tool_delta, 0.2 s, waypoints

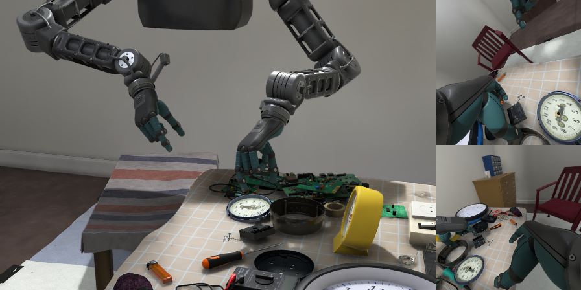R -105 407 1330, 62 78 -8, -25 10 -96, 53, tips 15 0 124, 15 94 126, 7 43 75, -10 40 66. L 90 472 1219, 15 97 -20, 81 0 59, 45, tips 15 -6 124, 15 -88 126, 6 -43 75, -10 -40 66. Base. Camera 582, 0 30 95, 100 0 0

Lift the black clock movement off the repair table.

R500525519502516499501t500500500i500500500m500500500r500500500 L493472531502498505500t500500500i501500500m500500500r500500500 B500500500
